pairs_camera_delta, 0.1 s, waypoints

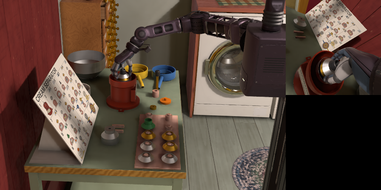R -90 -90 1852, -3 90 44, -89 18 -42, 53, tips 13 6 105, 20 71 105, 5 71 105, -9 35 47, -19 35 42. Base. Camera 892, 2 -89 -45

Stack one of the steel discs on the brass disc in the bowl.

position x=+0 y=+0 z=+0 rotation rx=+0.6 ry=-0.1 rz=+0.2 grip=-14 thumb thumb_x=+0 thumb_y=+9 thumb_z=+0 index index_x=-1 index_y=-5 index_z=+0 middle middle_x=+0 middle_y=-4 middle_z=-1 ring ring_x=+1 ring_y=-1 ring_z=+1 little little_x=+0 little_y=+0 little_z=+0 | base forward=+0 left=+0 turn_left=+0.0
